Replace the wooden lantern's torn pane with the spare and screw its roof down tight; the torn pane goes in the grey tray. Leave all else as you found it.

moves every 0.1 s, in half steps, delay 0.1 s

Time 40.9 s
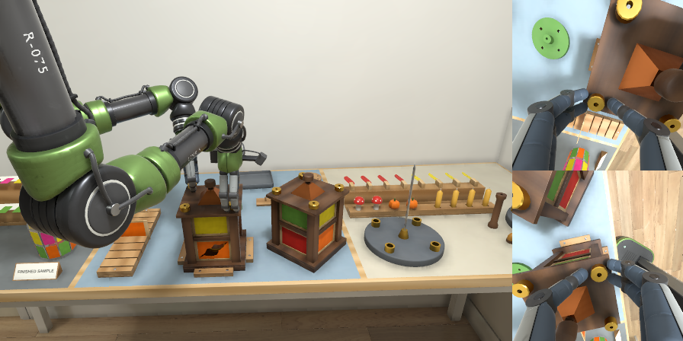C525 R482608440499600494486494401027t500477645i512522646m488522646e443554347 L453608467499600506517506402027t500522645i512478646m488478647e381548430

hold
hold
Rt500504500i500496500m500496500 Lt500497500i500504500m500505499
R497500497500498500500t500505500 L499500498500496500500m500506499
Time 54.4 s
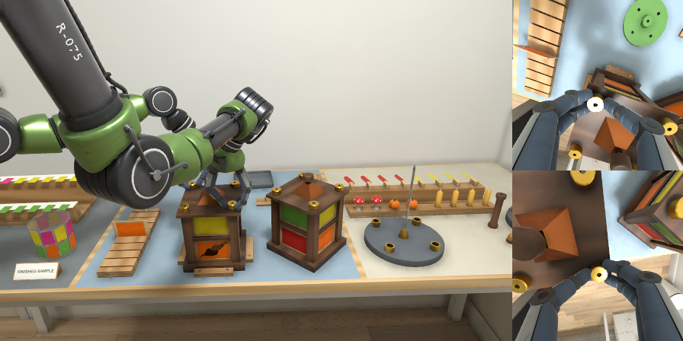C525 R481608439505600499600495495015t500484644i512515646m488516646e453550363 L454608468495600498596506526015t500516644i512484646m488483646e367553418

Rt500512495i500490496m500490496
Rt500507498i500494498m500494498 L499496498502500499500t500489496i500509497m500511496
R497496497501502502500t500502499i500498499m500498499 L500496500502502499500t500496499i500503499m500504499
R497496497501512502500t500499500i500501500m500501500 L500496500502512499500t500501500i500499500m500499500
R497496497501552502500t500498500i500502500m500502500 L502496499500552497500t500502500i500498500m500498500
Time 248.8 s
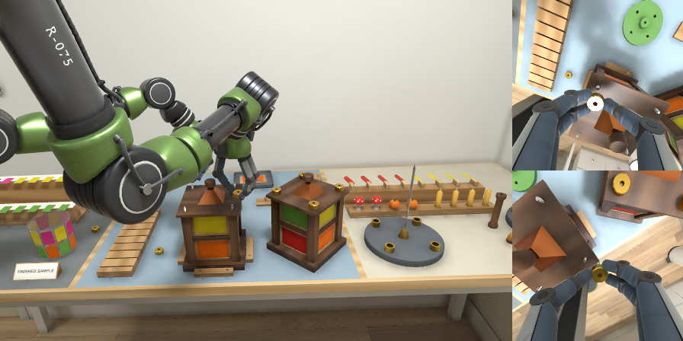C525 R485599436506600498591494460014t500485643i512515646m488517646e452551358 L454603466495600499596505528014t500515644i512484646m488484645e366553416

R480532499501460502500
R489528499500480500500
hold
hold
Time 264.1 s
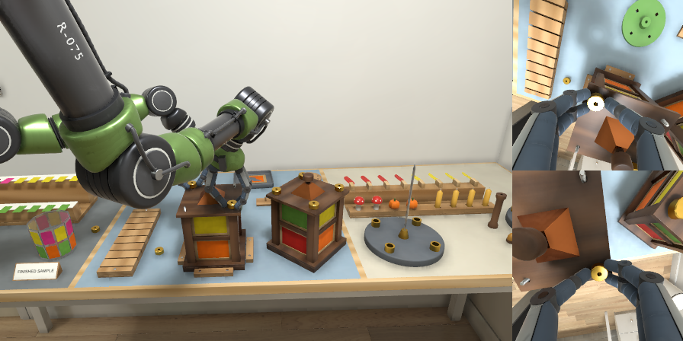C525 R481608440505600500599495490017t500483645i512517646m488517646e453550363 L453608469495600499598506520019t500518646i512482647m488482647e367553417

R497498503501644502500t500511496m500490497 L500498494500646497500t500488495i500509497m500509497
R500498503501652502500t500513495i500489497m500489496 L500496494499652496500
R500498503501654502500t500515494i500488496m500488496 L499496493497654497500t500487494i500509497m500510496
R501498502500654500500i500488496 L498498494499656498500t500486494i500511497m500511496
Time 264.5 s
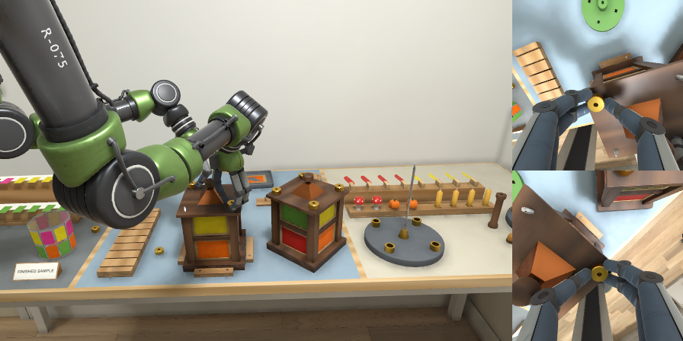C525 R481608440503600496568495427015t500484644i512516646m488516646e448552354 L453608468495600503587506451016t500517644i512484646m488483646e372552422

R503500500499648498500 L496498495500650500500t500485493i500511496m500512495
R503498500502612499500 L495496497498614501500t500485494
R502498499503566497500m500488495 Li500511496
R500498500 L497498497498530501500t500487495i500510497m500510497
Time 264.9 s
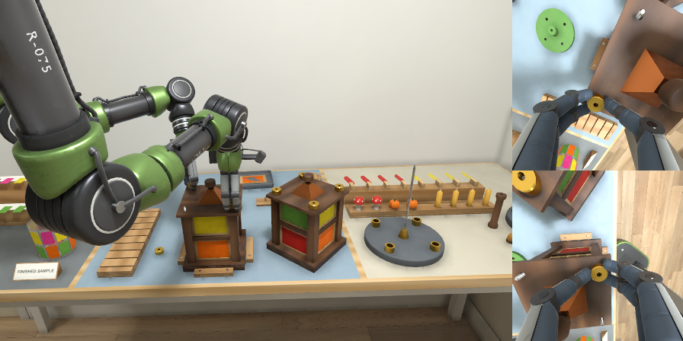C525 R482608440499600494496494400015t500484644i512516646m488516646e444554348 L453608468499600506526506404015t500516644i512484646m488484646e380549429

Lt500491497i500507498m500507498
hold
Lm500508497
Rt500512495i500490496m500490496 L499498498t500492497i500507498m500507498
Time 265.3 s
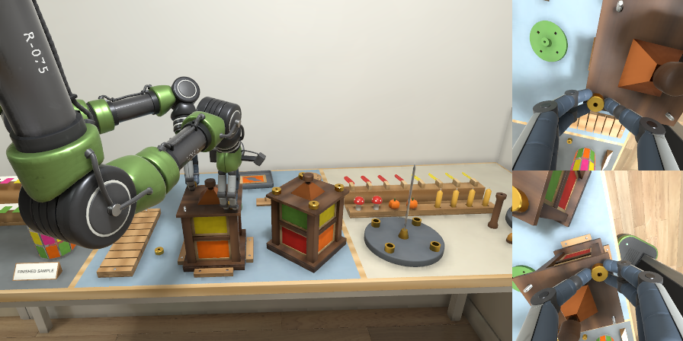C525 R482608440499600495483495402015t500484644i512516646m488516646e443554347 L453608468499600505513505401016t500516644i512484646m488483646e382548430

R499498498500498500500t500505499i500496499m500496499 L497496497500498500500t500497499i500503499m500503499
R499496498500490500500t500499500i500501500m500501500 L497496497499490498500t500501500i500499500m500499500
R499496498500452500500t500498500i500502500m500502500 L497494497499452498500t500502500i500498500m500498500
R497494500501408502500t500497500i500503500m500503500 L500494497499408498500t500503500i500497500m500497500
R497494500503372500500t500497500 L500494497499372498500t500503500
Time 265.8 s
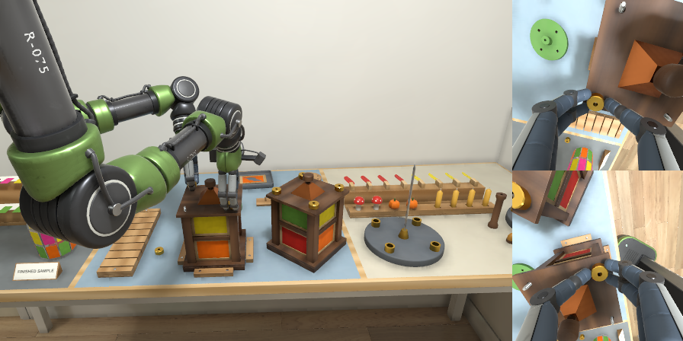C525 R482608440499600495490495401019t500482645i512519646m488518647e444554347 L453608468499600505520505402019t500518645i512482647m488481646e381548429

R496494501504354502500m500502500 L503496497499354498500i500498500
R494496500504346502500m500502500 L503496500499346498500i500498500m500499500
R494496500503344503500t500498500i500501500 L503498500500344497500t500501500m500499500
R496500498501344502500 L501500502502344499500t500502500
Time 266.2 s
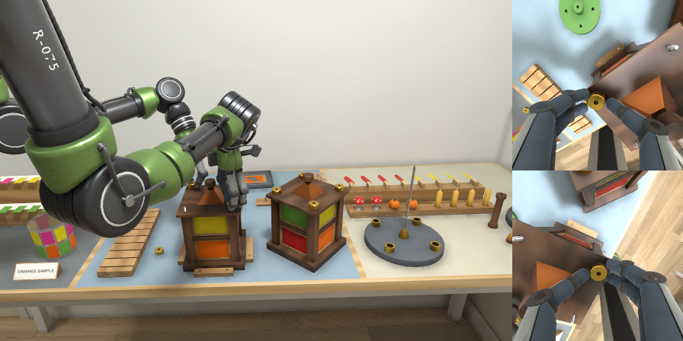C525 R481608440503600496558495419024t500479645i512521646m488520647e448553353 L453608468495600503580506440024t500521645i512479647m488479646e373551424

R497502497500348500500t500498501i500501500m500501500 L500502503502350499500t500502501i500499500m500499500
R496500495500386500500i500501500 L501500502502386499500
R496498495500432503500
L502498499
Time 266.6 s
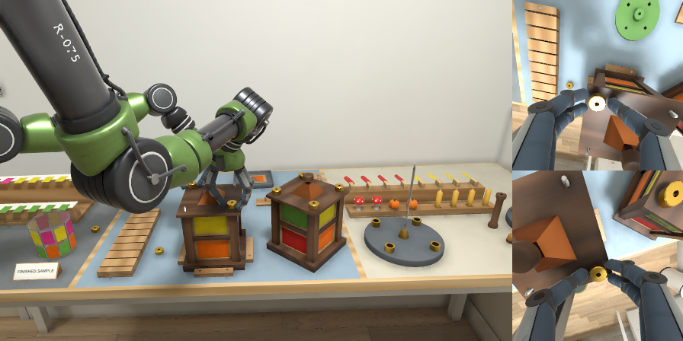C525 R481608440506600500599494486027t500477645i512522646m488522647e453550362 L453608469494600499599507516028t500523645i512478647m488478646e367553418

L499498498502490499500
hold
R499500498
hold
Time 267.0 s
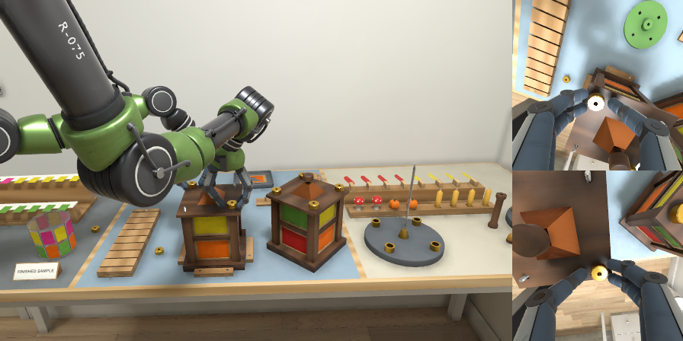C525 R481608440504600500600496498028t500477646i512522646m488522647e454550364 L453608469495600499596505528028t500523646i512478647m488478646e367553417

Rt500504500i500497500m500497500 Lt500496500i500503500m500503500
R499498498500502497500t500506500i500495500m500495500 L499500498500502500500t500495500i500505500m500505500
R499498498500504497500m500495500 L500500500500504500500t500495500i500505500
R497500497500506497500t500504500i500495500m500495500 L500500500500506500500t500495500i500505500m500505500
R497500497500512500500t500504498i500498499m500498499 L500498500500512500500t500497499i500502499m500502499
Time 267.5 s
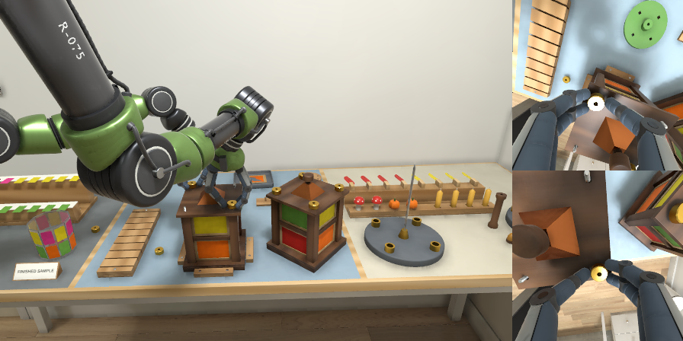C525 R481608440505600500600495498019t500482646i512518647m488519647e453550364 L453608469495600499596505528020t500519646i512482647m488482647e367553417

R497500500501548502500t500510496i500493498m500493497 L499500498499548498500t500491496i500507497m500507497
R497500500501592502500t500516493i500488495m500488495 L500500497499592498500t500485493i500512495m500512495
R498500501501626502500t500516493i500487495m500486495 L502498496500626497500t500484492i500513495m500513495
R498498501501644502500t500517493i500487495 L500498494499644496500t500484493
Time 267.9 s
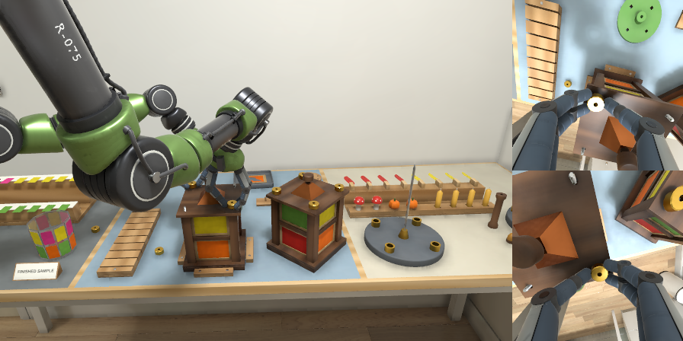C525 R481608440505600499597495477015t500484645i512517646m488517646e452550361 L453608469494600499600506507016t500516645i512484646m488483646e368553418

R498498501501652502500 L500496494499652496500
R500498503503654500500 L500496494497656497500
R501498502502656499500 L498496494499658498500
R503500500502650499500 L495498497499652498500
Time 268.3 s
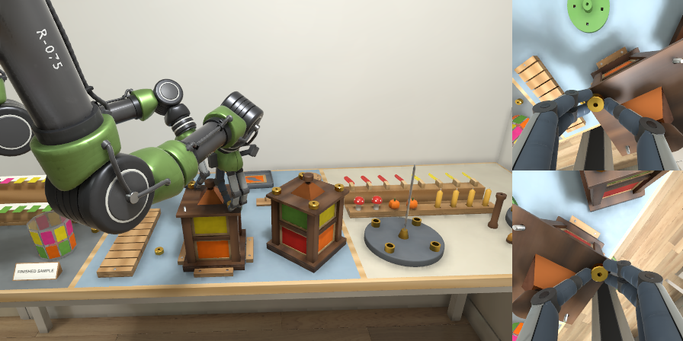C525 R481608440503600495551494414015t500484645i512516646m488516646e447553352 L453609468496600504575506434015t500516644i512484646m488484646e374551424

R503498500503612497500 L495498497497614500500
R500498500503568497500 L496496498498568501500
R500498500
hold
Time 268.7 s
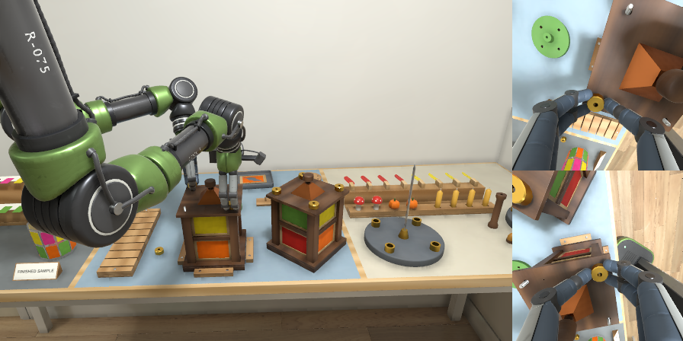C525 R482608440499600494488494401014t500484645i512516646m488516646e444554347 L453609468499600505518505402015t500516644i512484646m488484646e381548430

hold
hold
R500498500500498500500t500513495i500490496m500489496 L497496497500498500500t500487495i500510497m500510497
R500496500502488499500t500505498i500496499m500496499 L497494497499488498500t500495498i500504499m500504499
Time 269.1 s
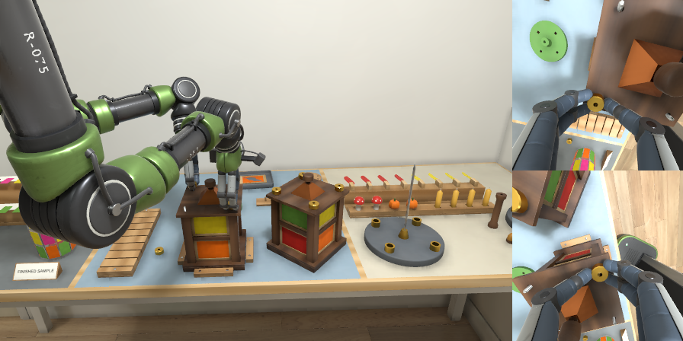C525 R482608440499600495483495402015t500485645i512517646m488517646e443554347 L453608468499600505513505401015t500516644i512484646m488484646e382548430

R500496500503448500500t500499500i500501500m500501500 L499494498499448498500t500501500i500499500m500499500
R497494500503404500500t500498500i500501500m500502500 L500492497497404500500t500502500i500498500m500498500
R496494501501368502500t500497500i500503500m500503500 L500492497497370500500t500503500i500497500m500497500
R493494501501352502500t500497500i500503500m500503500 L503494497499354498500
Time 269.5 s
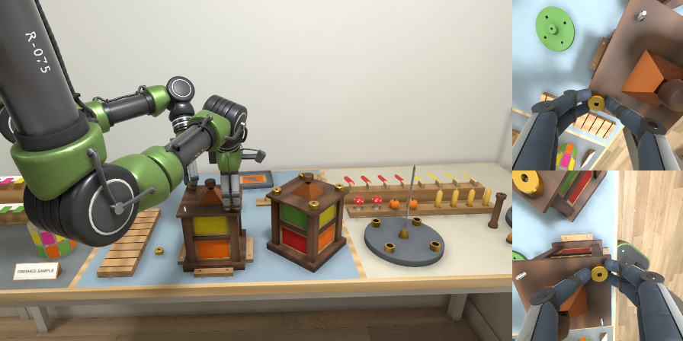C525 R482608440501600495513495401019t500482645i512518646m488519646e444554348 L453608468497600504543505410020t500519645i512482646m488482646e379549428

R494496500503346503500 L502498499499346498500
R494496500503342503500t500498500 L503498500500344497500t500501500i500499500
R496498498501342502500t500498500i500501500m500501500 L501500502502344499500t500502500i500498500m500499500
R496500495500350500500t500498500 L500502503502352499500i500498500m500498500
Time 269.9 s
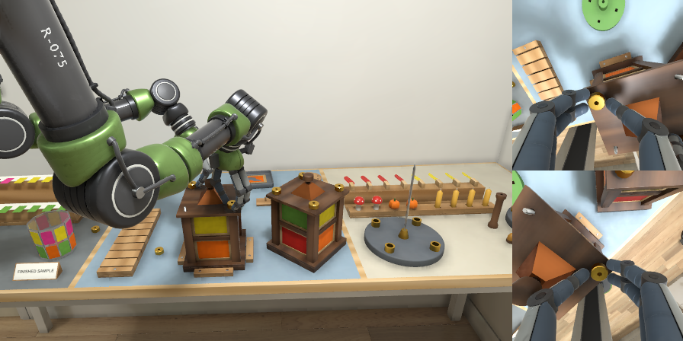C525 R481608440505600497582494443025t500479645i512521646m488521647e449552355 L453608468494600501595506471023t500521645i512480646m488480646e371552422

R496500495500390500500i500501500 L501500502502392499500t500502500i500498500
R496500495498436501500t500498500
L502498499502474499500t500501500
L499500498502490499500t500501500
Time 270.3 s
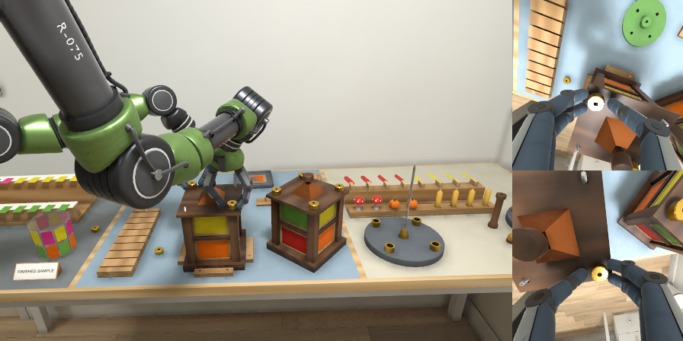C525 R481608440506600500600494497027t500477645i512522646m488522647e453550363 L453608469495600498596506526027t500523645i512478646m488478646e367553417

L499500498t500501500
Lt500500501
hold
Rt500503500i500496500m500496500 Lt500497500i500503500m500503500
R500498497500502500500m500495500 L499498498500502500500t500495500i500504500m500504500
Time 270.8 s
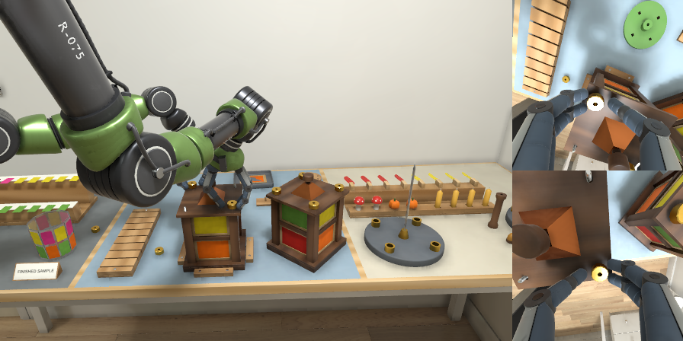C525 R481608440506600500600494499028t500476645i512522646m488522647e453550364 L453608469495600499596505528028t500523646i512478646m488478646e367553417

R500498497501504502500t500504500i500496500m500495500 L497498497500504500500t500495500i500504500m500504500
R500498497501506502500t500504501i500495500m500495500 L499498498500506500500t500495500i500504500m500504500
R499500498501514502500t500504501m500500499 L499500498500516500500i500504500m500504500
R497500500500552500500t500502500i500499500m500499499 L500500497500552500500t500497498i500502499m500502499
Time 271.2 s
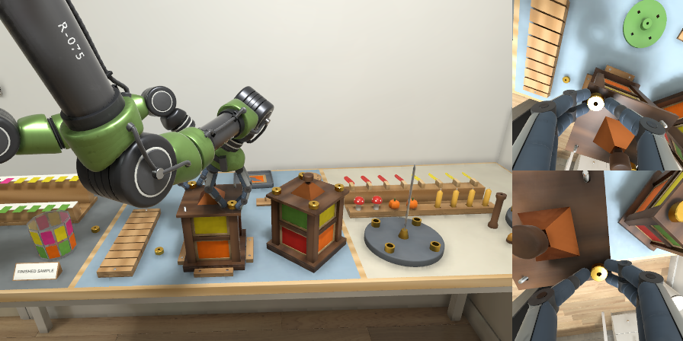C525 R481608440505600500600495495019t500481646i512517647m488518647e453550363 L453608469495600499597505525019t500518646i512482647m488482647e367553417

R497500500500596500500t500505497i500496498m500494498 L500500497499596498500t500490496i500507497m500507497
R496500501501630502500t500512494i500490496m500488496 L502498496499628498500t500484493i500512495m500512495
R497500503501646502500t500516493i500487495m500485495 L500498494499646496500t500484493i500512496
R498498501503652500500 L500496494499652496500t500484493m500512496
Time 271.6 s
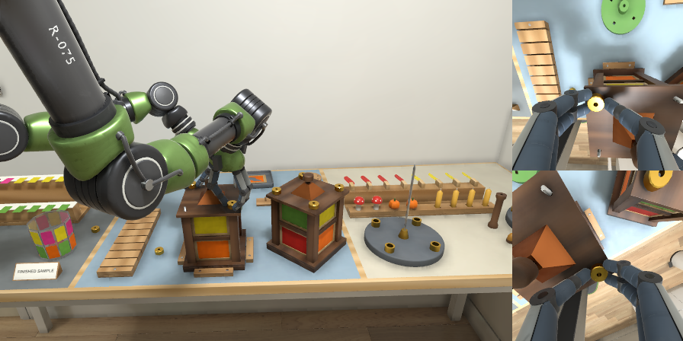C525 R481608440505600497586495449015t500483644i512516646m488516646e451551359 L453608468494600501597506478015t500516644i512484646m488483646e369553419

R500498503503654500500 L499496493497656497500
R501498502502656499500 L496498495499656498500i500512496
R503498500502648499500 L496498495499648498500
R501498502503608497500 L495498497498610501500
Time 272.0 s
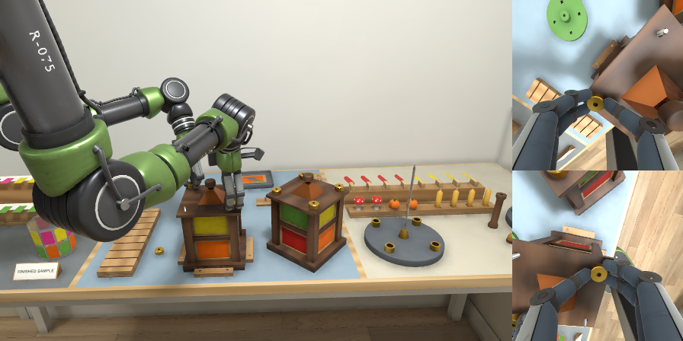C525 R482608440501600494520494402015t500483644i512515646m488515646e446553350 L453608468497600505549506413015t500516644i512484646m488483646e376550426

R501498502503562497500 L497498497498564501500
hold
R500498500502510499500
hold
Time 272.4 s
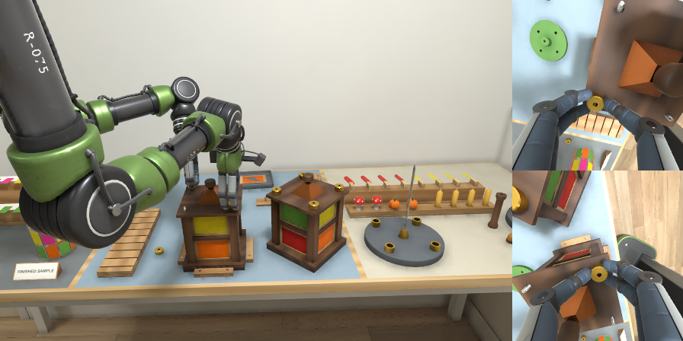C525 R482608440499600495484495401015t500483644i512516646m488515646e443554347 L453608468499600505514505401015t500516644i512484646m488483646e382548430

hold
hold
R500498500502498499500t500511496i500490497m500490497 L499496498500498500500t500489496i500509497m500509497
R500496500502488499500t500504499i500497499m500497499 L499494498499488498500t500496499i500503499m500503499
R500494500502448499500t500499500i500501500m500501500 L499494498499448498500t500501500i500499500m500499500
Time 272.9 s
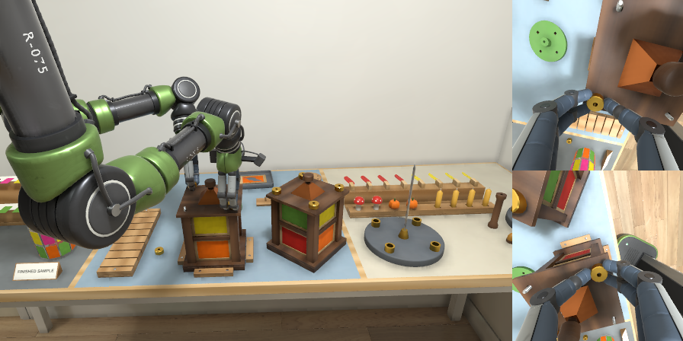C525 R482608440499600495483495402015t500483644i512516646m488516646e443554347 L453608468499600505513505401015t500516644i512484646m488483646e382548430

R498494501502404499500t500498500i500502500m500502500 L500494497499404498500t500502500i500498500m500498500
R496494501501368502500t500497500i500503500m500503500 L500494497499370498500t500503500i500497500m500497500
R496494501503350500500t500497500 L503494497499352498500
R496496501503344503500 L502496499499346498500
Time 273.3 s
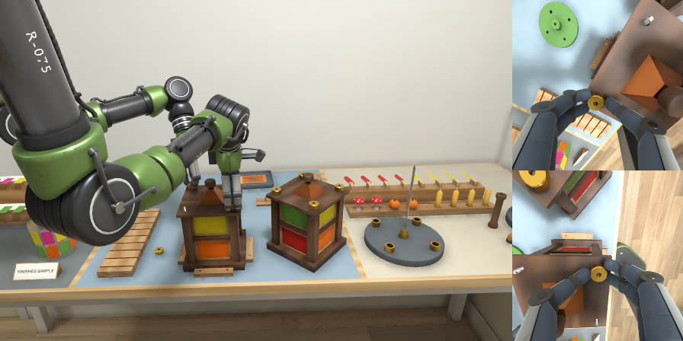C525 R482608440501600495522494403020t500481645i512518646m488518647e445553349 L453608468497600504551505414021t500519645i512481646m488481646e377550427

R494496500503342503500t500499500i500502500m500502500 L503498500499344498500t500501500i500498500
R496498498501342502500t500499500i500502500m500502500 L501500502500344500500t500502500m500499500
R496500495500350500500t500499501m500502500 L500502503502352499500t500503500
R496500495500390500500t500498501 L501500502502392499500i500499500
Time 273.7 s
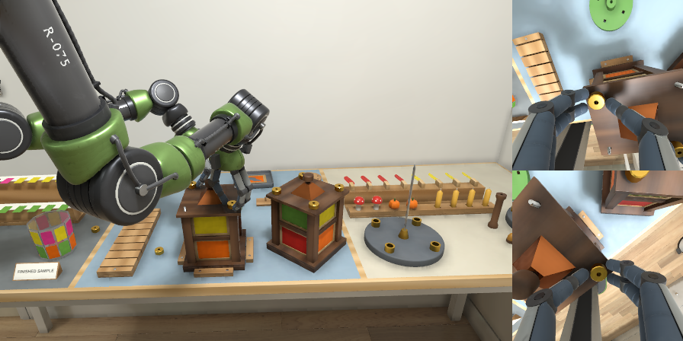C525 R481608440505600498587494452025t500479645i512521646m488520647e451551358 L453608468494600500598506481024t500520645i512479646m488479646e369552420

R496500495498436501500i500501500m500501500 L503500500502438496500m500499500
L502498499
L499498498502490499500
hold
